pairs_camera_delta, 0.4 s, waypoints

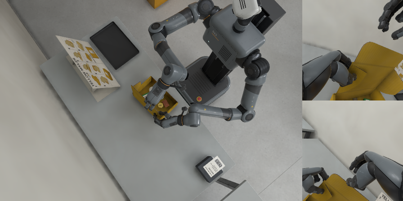R 9 22 1176, -18 39 90, -63 66 -41, 26, tips 17 26 123, 25 68 124, 6 68 124, -13 40 67. L 35 80 1326, -63 -48 61, 70 -69 19, 1, tips 16 -39 122, 24 -57 123, 6 -56 123, -14 -43 56. Base. Camera 1511, 0 -22 -97

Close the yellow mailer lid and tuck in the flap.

R: position x=+0 y=+1 z=+14 rotation rx=-0.5 ry=-0.5 rz=+0.1 thumb thumb_x=+0 thumb_y=+0 thumb_z=+0 index index_x=+0 index_y=+0 index_z=+0 middle middle_x=+0 middle_y=+0 middle_z=+0 ring ring_x=+0 ring_y=+0 ring_z=+0 | L: position x=-1 y=+0 z=+1 rotation rx=+0.0 ry=+0.1 rz=+0.0 grip=-1 thumb thumb_x=+0 thumb_y=-16 thumb_z=-7 index index_x=-1 index_y=+11 index_z=-4 middle middle_x=+0 middle_y=+10 middle_z=-5 ring ring_x=+0 ring_y=+1 ring_z=+0 | base forward=+0 left=+0 turn_left=+0.0
